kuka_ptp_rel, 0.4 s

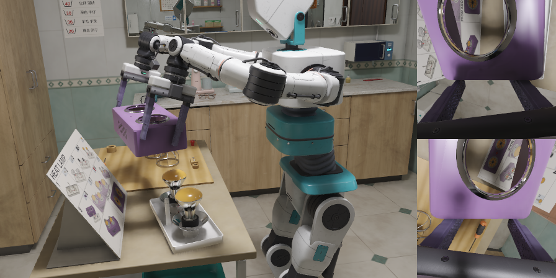R joints 105 18 -91 68 -92 85 -58, 633 -100 298, 34 2 -94, 90 30 33, 85. L joints 103 43 -84 100 -99 100 -20, 532 242 295, 31 16 -94, -91 -24 -34, 85. Torso joints 387. Base. Camera 519 1317 625, -11 -95 -30, -99 13 -4

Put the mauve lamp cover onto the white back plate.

R: PTP_REL {A1 -0.55, A2 -4.37, A3 -0.82, A4 6.13, A5 -1.49, A6 0.05, A7 11.58}
R: GRIP(85.1)
L: PTP_REL {A1 -2.01, A2 12.28, A3 0.39, A4 9.66, A5 -0.67, A6 -1.80, A7 -3.29}
L: GRIP(84.6)
